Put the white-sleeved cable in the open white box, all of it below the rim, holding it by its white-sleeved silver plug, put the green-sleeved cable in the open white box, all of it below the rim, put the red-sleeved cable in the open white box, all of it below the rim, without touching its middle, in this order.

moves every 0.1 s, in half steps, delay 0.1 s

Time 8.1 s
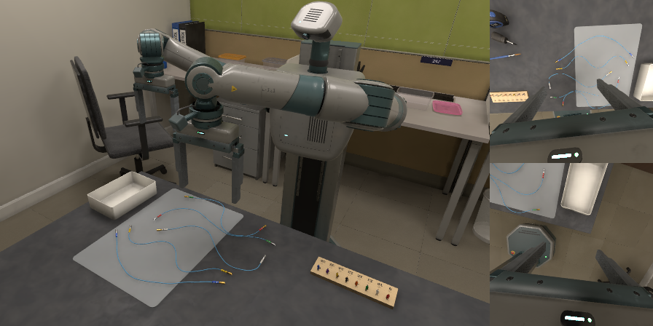C529 R430617521500600500409500541128e416563604 L484612414500600500409500541128e568559422

R501498501 L504498501
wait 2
R504500501e497500497 Le496498499
Re494498497 L501500501e497496497
Re491498498 Le497492494
Re490498496 Le497490494
Re490498496 Le498488493
Re490496496 Le498486493
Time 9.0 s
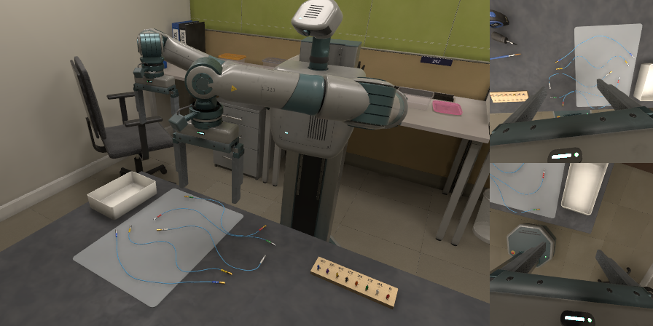C529 R430617521500600500409500541128e415562604 L484613414500600500409500541128e568557421

Re489496498 Le500484492
Re489492498 Le500480492
Re490486499 Le500480492
Re494476500 Le500478492
Re496468502 Le500478492
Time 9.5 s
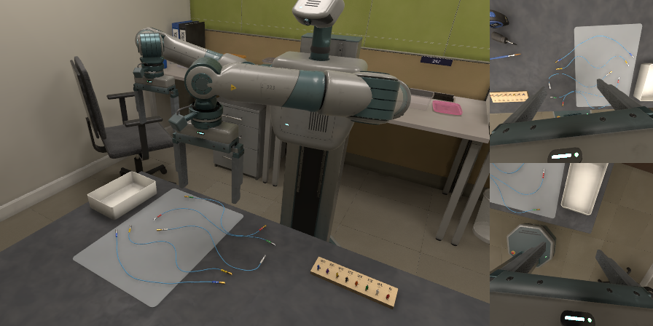C529 R430617521500600500409500541128e413561604 L484613414500600500409500541128e569553420

Re499460501 Le500476492
Re499456501 Le500478492
Re499452501 Le498478493
Re499452499 Le498478493
R501498501e499450499 Le497478494
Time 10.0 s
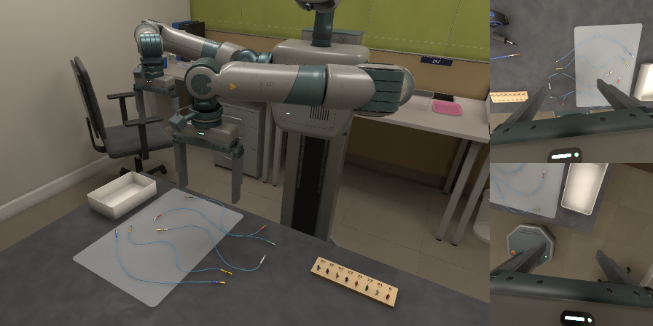C529 R430617521500600500409500541128e413553604 L484613414500600500409500541128e569548418

Re497454497 Le497480494
Re496456496 Le497478494
Re494456495 Le497478494
Re494456492 Le496476496
Re494458492 Le496476496
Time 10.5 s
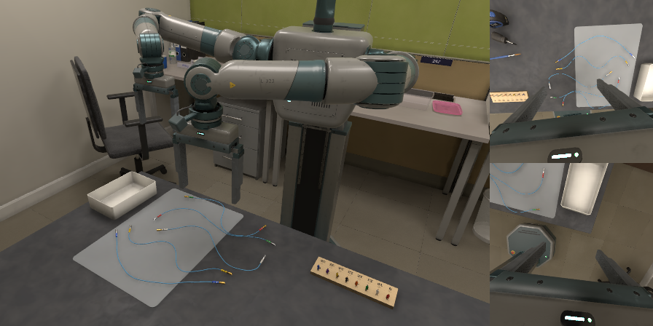C529 R430617521500600500409500541128e413543604 L484613414500600500409500541128e570543416

Re494460492 L504498501e494476497
R503496503e494466492 Le496478499
Re494472492 Le496482499
Re494478492 Le494486500
Re495482493 Le494488500
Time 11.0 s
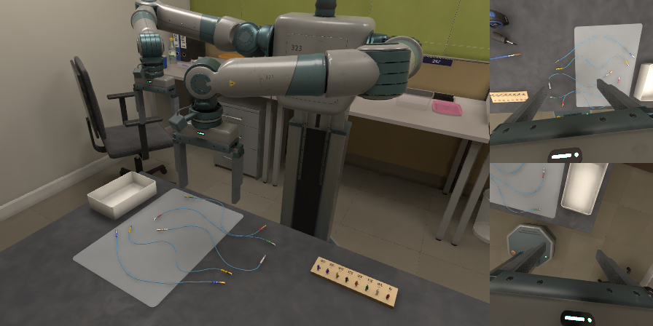C529 R430617521500600500409500541128e412534603 L484613414500600500409500541128e569539415

Re495488493 Le494490500
L501496501
R503494500
R503496500
hold
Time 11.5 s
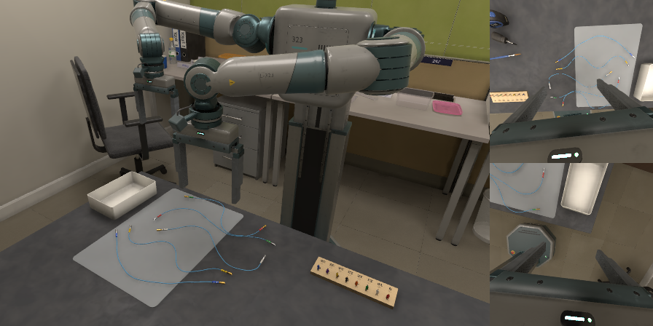C529 R430617521500600500409500541128e411531602 L484613414500600500409500541128e569536415

hold
R511498491 L514496496
R522502479500500500490 L529496491
R540506456 L554498479
R556512438500500500491e472674418 L575498468
R571516419e476700384 L596498457
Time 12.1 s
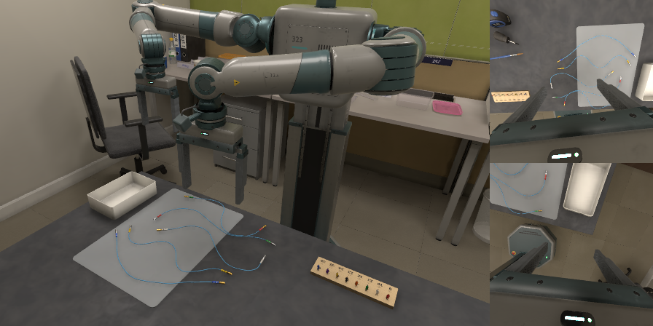C529 R433618519500600500409500541118e409539599 L487612413500600500409500541128e573536414

R580518408e490698350 L610498453
R587518398500502503491e501682326 L621498450
R596520388e510642307 L633498445
R604522379500502503490e514588297 L644498439
R611524371e515538295 L653498436
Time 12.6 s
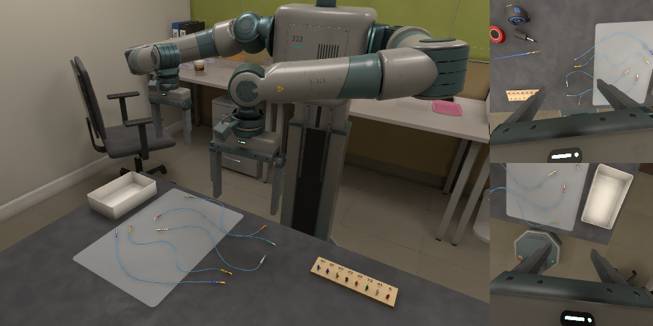C529 R446621503500600500409500542100e407575572 L505613405500600500409500541128e593535406

R614524368500500500490e518502301 L657498434
R614524368e526476308 L658498433
R612524370499502499490e535464316 L658498433
R612524370e548466322 L657498434500500500500
R612526370497502500491e559472330 L654498434
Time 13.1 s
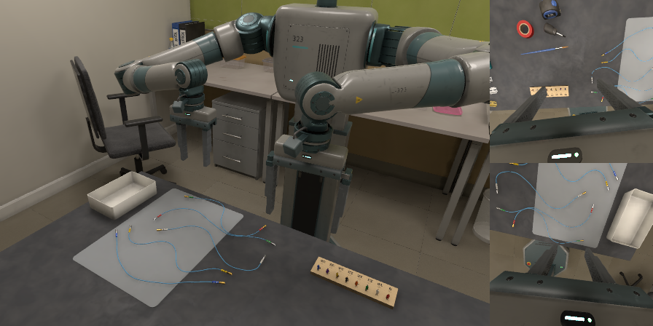C529 R467627477500600501409500542070e411578532 L535613391500600500409500541128e622535404

R614526368 L643498440
R614526368497502500490 L625498448
R614528368 L593498463e563504514
R614528371499502499489 L564498474e537498509
R611530371
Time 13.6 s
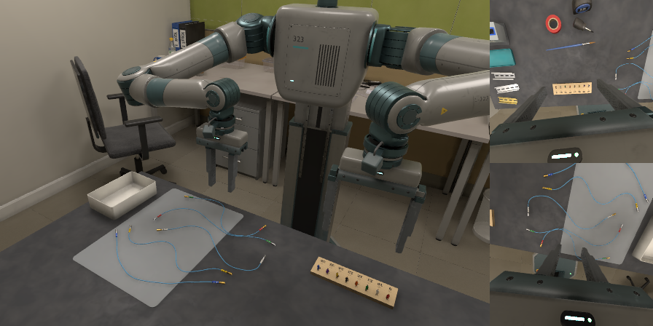C529 R491633448499600501410499544051e426576500 L564613378499600500409499541128e645536407

R607532376497502497493 L515498495
R596542388
R583554402
R564572426
R548582444499500499497 L499496504
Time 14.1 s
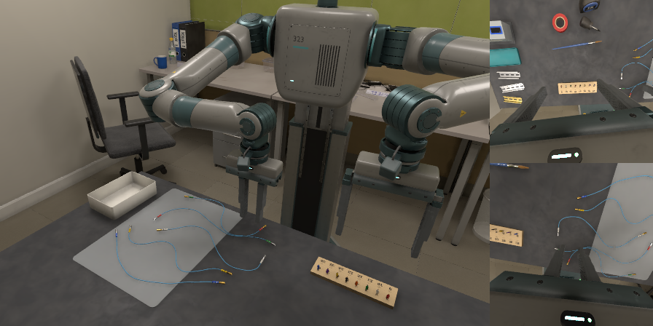C529 R511640424499600501411499545033e448579479 L569613376499600500409499541128e648535408

R531576466
R517560481
R507538493
hold
hold
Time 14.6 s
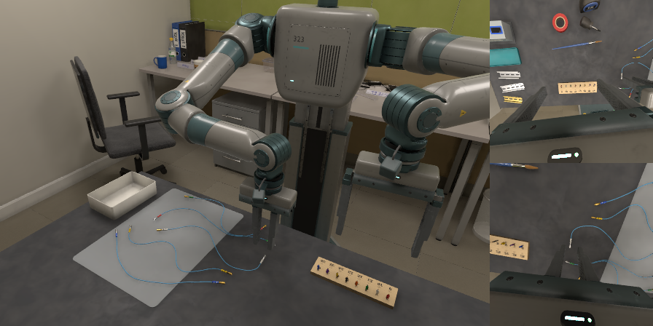C529 R518653416499600501411499545030e457585474 L569613376500600500409500541128e648535408

hold
R500500503
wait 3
R499496504 L499496504
hold
R499496504 L497496506
hold
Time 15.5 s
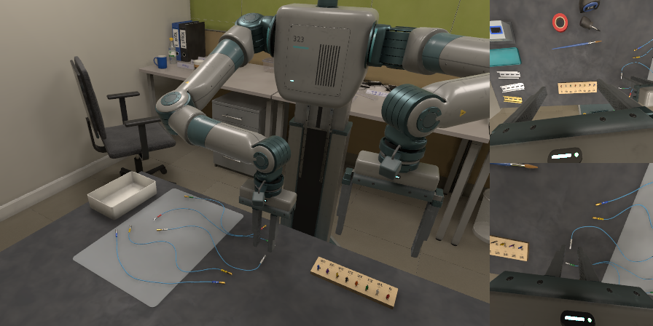C529 R518654416499600500410499545030e457585475 L569613376500600500409500541128e648535408

L499496504
hold
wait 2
R500504503
R500512503
R500526503
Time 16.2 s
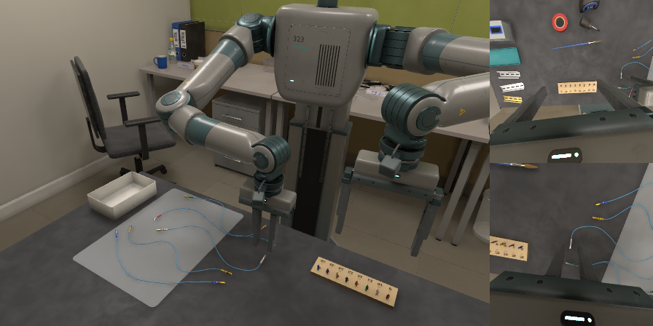C529 R518654416499600500411499545030e457585475 L569612376500600500409500541128e648535408

R500536500
R500544500
R500546500
R500540500
R500530500
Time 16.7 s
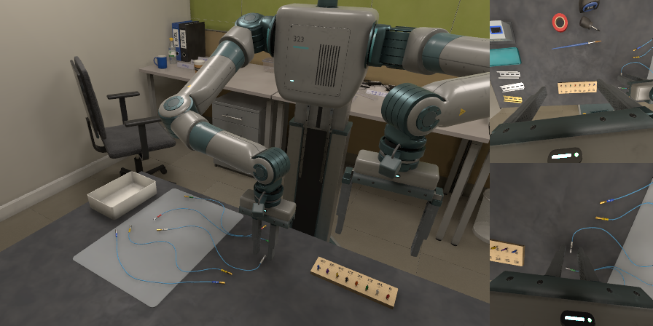C529 R519662415500600501410499545030e459588476 L569612376500600500409500541128e648535408

hold
R499506501
hold
R497500503499500499470
hold
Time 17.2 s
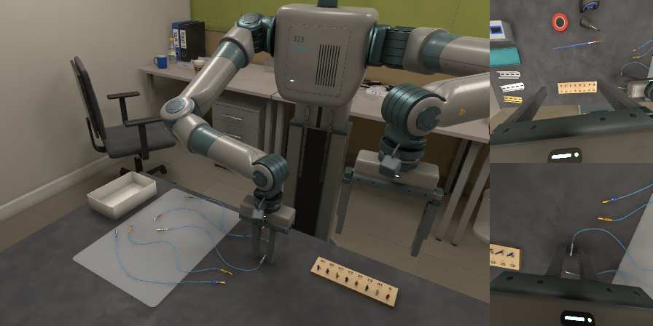C529 R519665415500600500410499545030e460590476 L569612376500600500409500541128e648535408

hold
hold
R500498503
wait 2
R497484503
R496464504499502501500e497490497
R486428506499506501500e483474498
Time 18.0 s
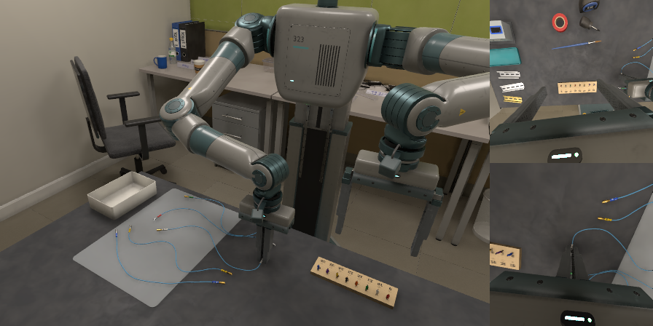C529 R519665415500600500410500545005e459590476 L569612376500600500409500541128e648535408

R476396511499510501500
R458368519497516503500
R440356527496522502500
R421354534494530503500
R404360540494536503500e414420533
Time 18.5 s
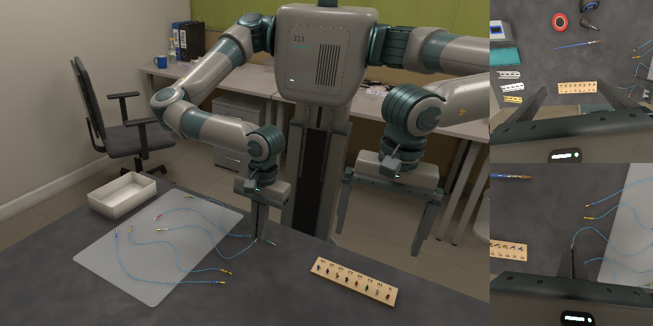C529 R514649417499600498413500550005e452582477 L569612376500600500409500541128e648535408

R396364546494538503500e409408541
R392368548494540503500e403388550
R389368548492540503500e407382558
R389370548492540503500
R386372551493538502500e420392573
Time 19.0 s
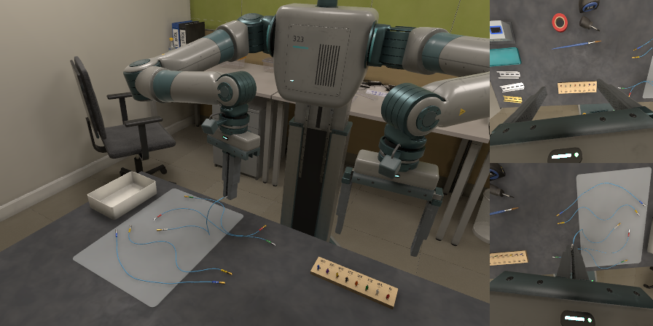C529 R496622424496600494428501569005e433563486 L569612376500600500409500541128e648535408

R384376551493538502500e424398585 Le496502499
R379380553492536500500e427408590
R380382556492536500500e435426595
R381382554492536500500e441418601
R388378552492536500500e451412599
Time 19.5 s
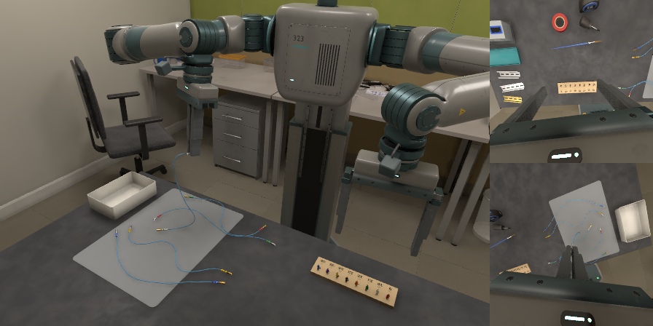C529 R473597434492599489448506585005e418544503 L569612376500600500409500541128e648535408

R411364541492530500500e470402578
R436350531494522500500e489392557
R459344522497514500500e505386537
R471352517499510501500e514386529
R471380517e513406531
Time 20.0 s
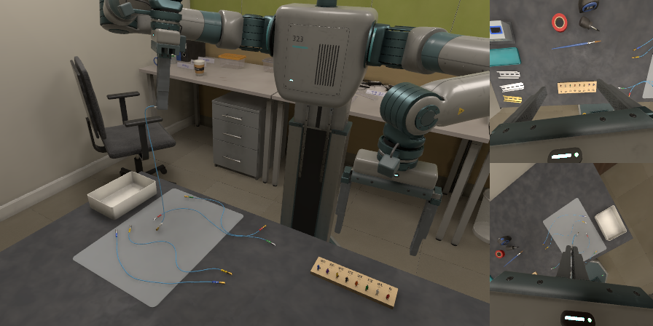C529 R454568442490598485467511594005e412524518 L568612377500600500409500541128e648535408

R466414520500504500500e507428536
R457448523
R453474525503502500500
R446490527
R439496531
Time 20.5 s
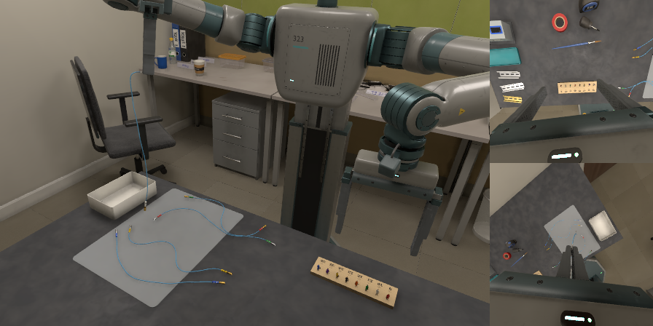C529 R446552446490598485470511595005e413511526 L569612377500600500409500541128e648535408

R430498536503500500500
R420498541504500501500
R413498545e483510552
R410498546504500501500e487498556
R416498542e490494553
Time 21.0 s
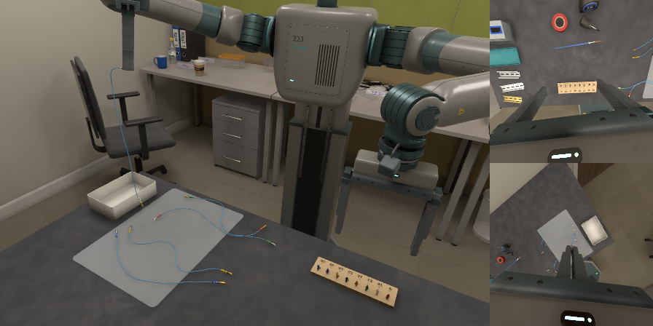C529 R434551452490599488470509595005e409514535 L569612377500600500409500541128e648535408

R425498538
R438498533503502503500
R446498530
R453498525
R457498523503500500500
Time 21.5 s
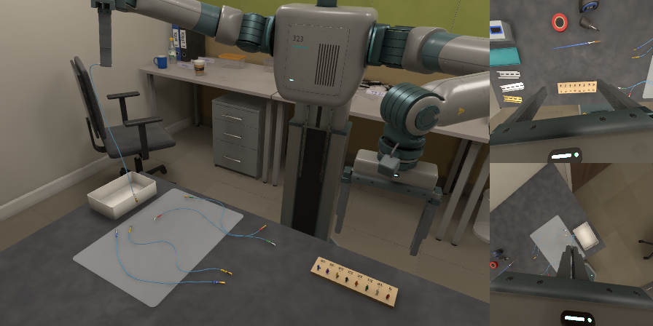C529 R417551460489599490470507595005e407514544 L569612377500600500409500541128e648535408

R463498520
R471498517
R482498511
hold
hold
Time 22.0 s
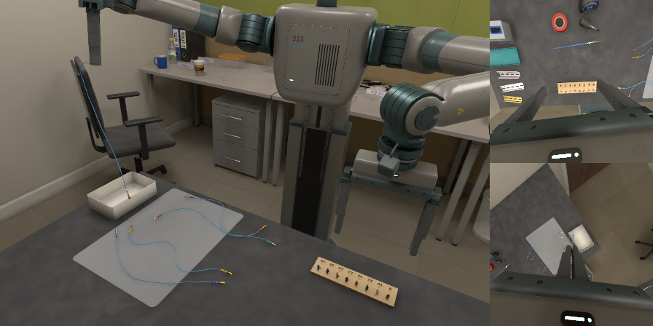C529 R410551463489599491470505595005e406516548 L568612377500600500409500541128e648535408

hold
hold
hold
hold
R504496501
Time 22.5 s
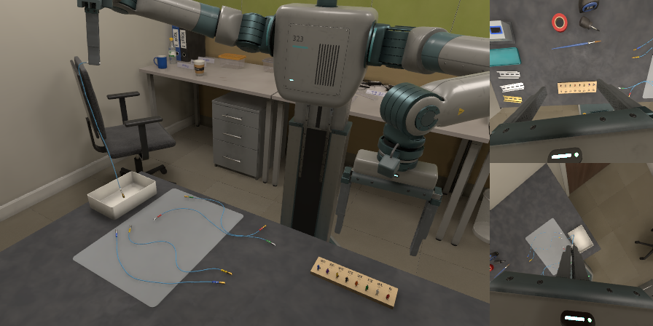C529 R410551463489599491470505595005e406516548 L568612377500600500409500541128e648535408

hold
hold
R504498501
hold
hold
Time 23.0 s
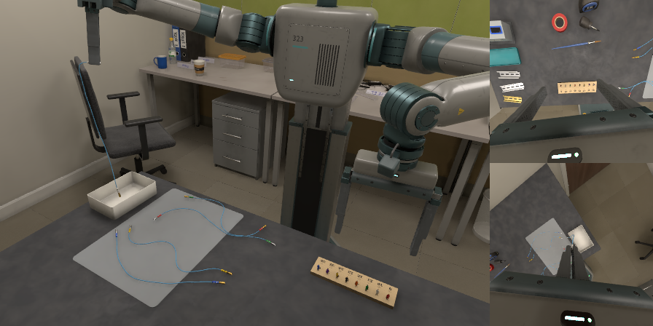C529 R410551463489599491470505595005e406516548 L569612377500600500409500541128e648535408

hold
hold
hold
hold
hold
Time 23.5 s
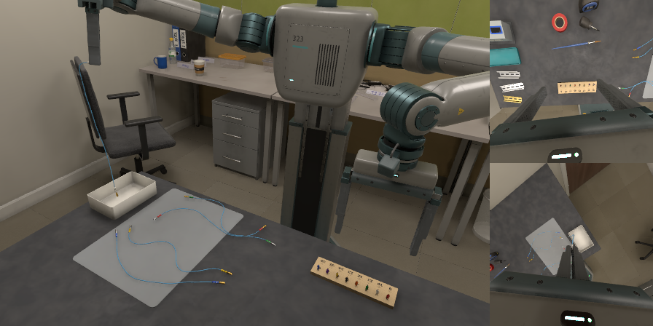C529 R410551463489599491470505595005e406516548 L568612377500600500409500541128e648535408

hold
hold
hold
hold
hold
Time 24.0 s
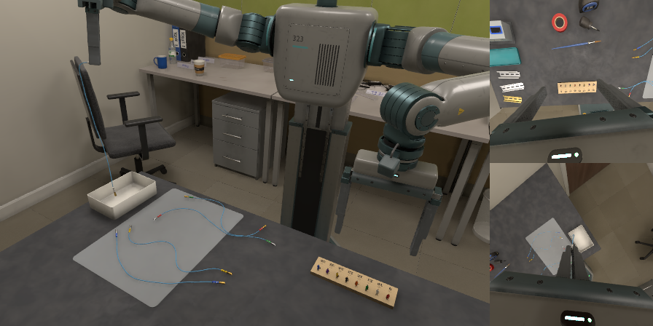C529 R410551463489599491470505595005e406516548 L569612377500600500409500541128e648535408

hold
hold
hold
hold
hold
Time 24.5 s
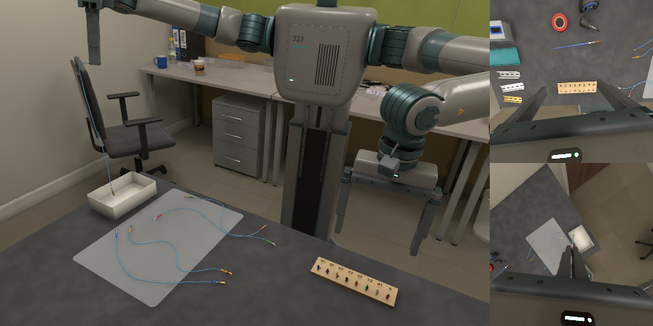C529 R410551463489599491470505595005e406516548 L569612377500600500409500541128e648535408

hold
hold
hold
hold
hold
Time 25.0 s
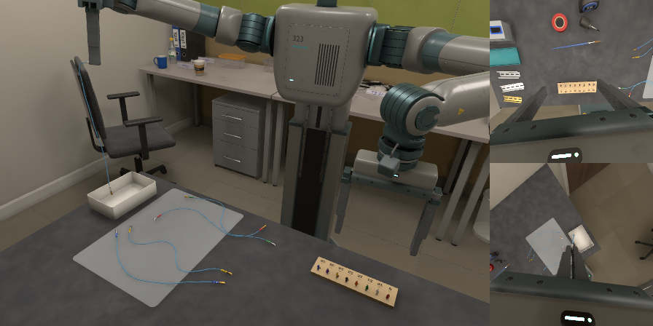C529 R410551463489599491470505595005e406516548 L568612377500600500409500541128e648535408

hold
hold
hold
hold
hold
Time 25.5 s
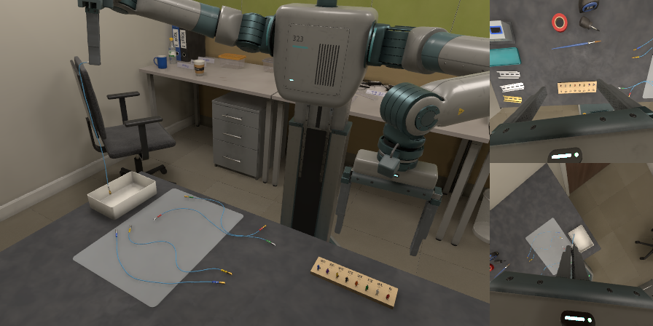C529 R410551463489599491470505595005e406516548 L568612377500600500409500541128e648535408

hold
hold
hold
hold
hold
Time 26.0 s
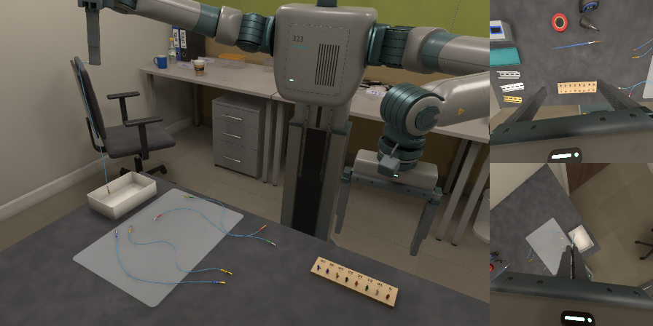C529 R410551463489599491470505595005e406516548 L568612377500600500409500541128e648535408

hold
hold
hold
hold
hold
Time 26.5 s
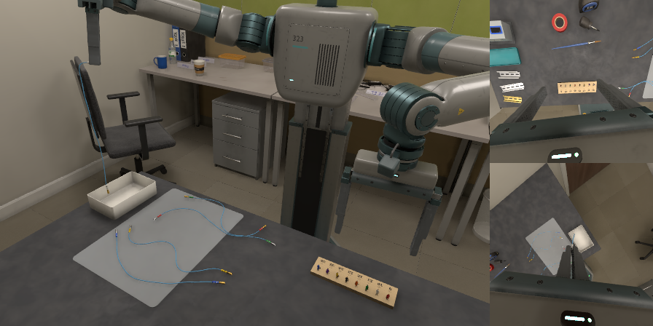C529 R410551463489599491470505595005e406516548 L568612377500600500409500541128e648535408

hold
R503514503
R502532504
R502552507501498499500
R505564513501496499500
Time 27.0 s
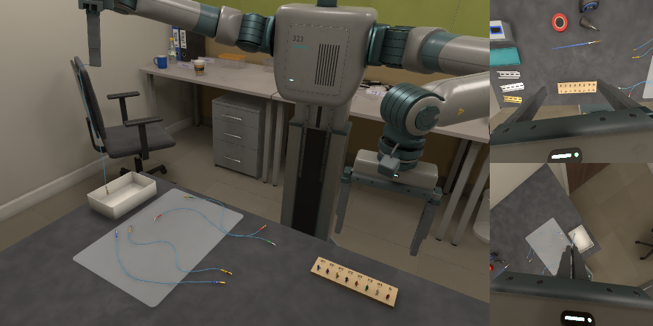C529 R410553463489599491470505595005e406517548 L569612377500600500409500541128e648535408

R517570523503494497500e492526517
R530570532503494497500
R548560549504494496500
R563546562504492496500
R573532580505490494500
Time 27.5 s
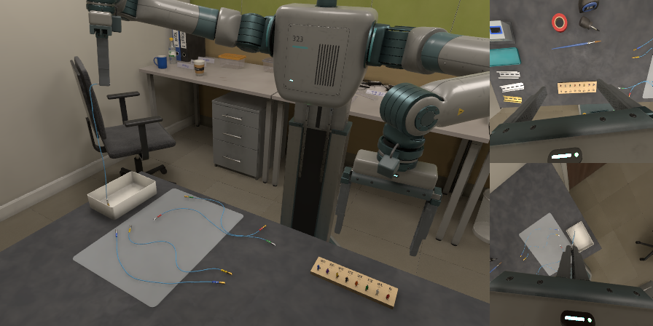C529 R413567467491599492467504594005e404522553 L568612377500600500409500541128e648535408

R580524594507490493500
R577518605507490493500
R573516610507490493500e500516565
R561514606507488495500
R547516594507488495500
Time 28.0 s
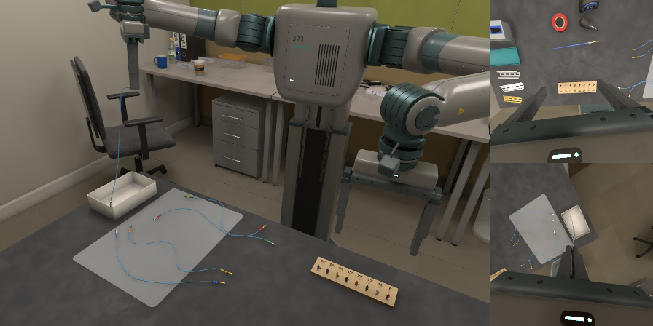C529 R428572485494600495461502592005e403527565 L569612377500600500409500541128e648535408

R525518565505488494500
R500522535505488494500
R474526498504486496500
R450534468503486497500
R433542442501486499500
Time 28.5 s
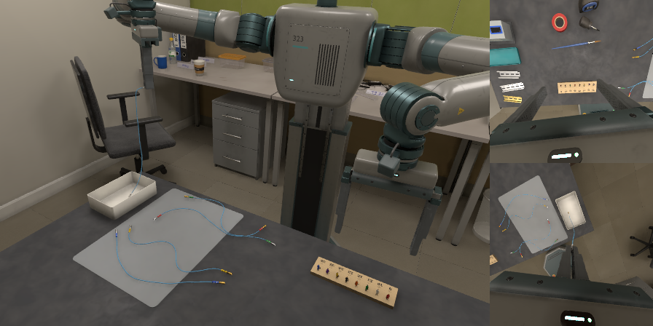C529 R432576497498600498454501589005e403531574 L569612377500600500409500541128e648535408

R423552427501486501500
R421566420500486503500
R424578420500486503500e494512444
R431592427499486501500e496514448
R440604438499486501500e496520453
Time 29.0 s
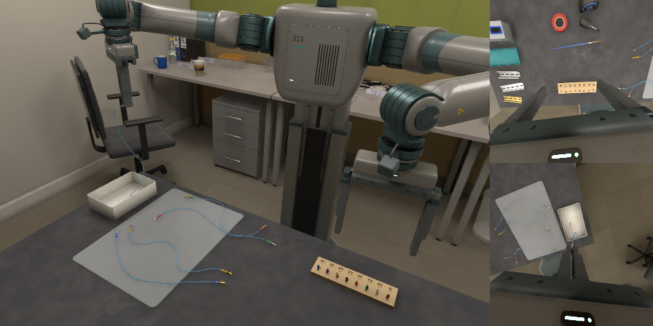C529 R417588483500600500445500584005e402533566 L568612377500600500409500541128e648535408

R452616451499486501500e497530459
R463624464499488501500e498534460
R473628476499488501500e498536466
R484630485499488501500
R494626497499486501500
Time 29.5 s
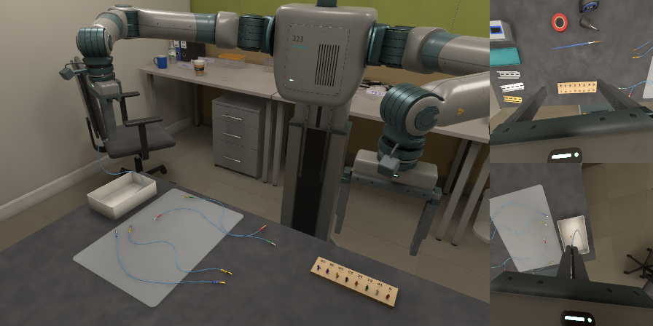C529 R407610473500600500438500578005e402538558 L568612377500600500409500541128e648535408

R503624506499486501500
R509618517499488501500
R514610521499488499500
R518602525499488499500
R520592526499490499500
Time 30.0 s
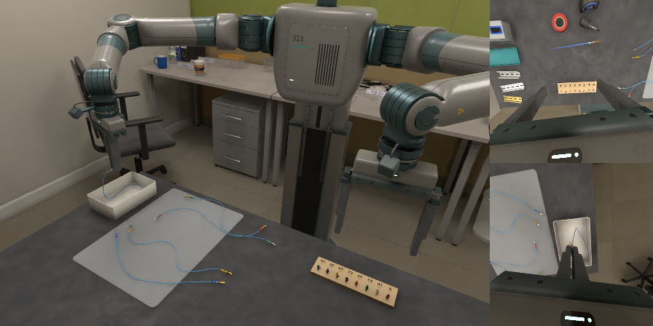C529 R407635474500600500431499573005e401546556 L568612377500600500409500541128e648535408

R521584527499490501500e501524496
R523574529499490501500
R521566524500490500500
R520558523500492500500
R517548520500494500500
